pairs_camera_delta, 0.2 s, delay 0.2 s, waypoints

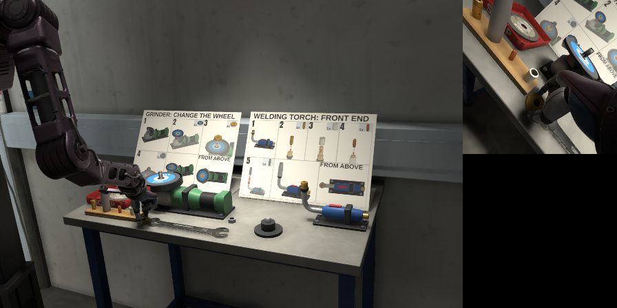R -269 197 1275, 7 96 29, 17 -29 94, 22, tips 13 15 104, 12 61 105, 5 37 58, -8 34 52, -17 33 47. Base. Camera 550, -7 -96 -29

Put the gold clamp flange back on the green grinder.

position x=-1 y=-18 z=-5 rotation rx=+0.1 ry=+0.0 rz=+0.0 grip=-15 thumb thumb_x=+1 thumb_y=+13 thumb_z=-2 index index_x=+1 index_y=-11 index_z=-3 middle middle_x=+0 middle_y=+0 middle_z=-3 ring ring_x=+0 ring_y=+0 ring_z=-3 little little_x=+0 little_y=+0 little_z=-3 | base forward=+0 left=+0 turn_left=+0.0
